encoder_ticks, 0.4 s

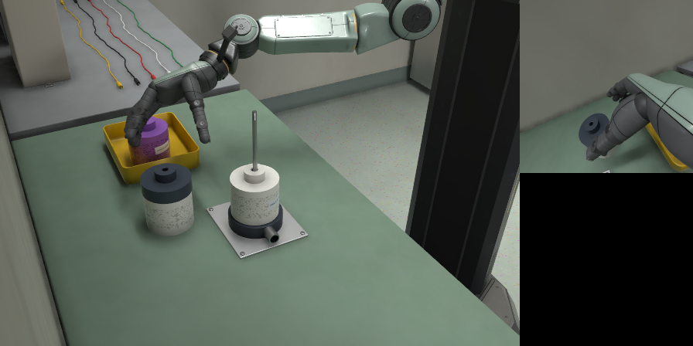R joints 48 14 74 52 -47 4, 632 -340 977, 67 47 -58, 58 -82 0, 115, tips 19 -13 148, 27 125 149, 5 126 150, -16 126 146. Torso joints 811. Camera 1242 374 1516, -64 -52 -56, -63 78 0
2594,2209,2894,2644,1515,2092,115,19,-13,148,27,125,149,5,126,150,-16,126,146,811

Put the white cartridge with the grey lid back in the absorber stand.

2579,2210,2888,2636,1534,2102,115,19,-13,148,27,126,149,5,126,149,-16,126,145,811
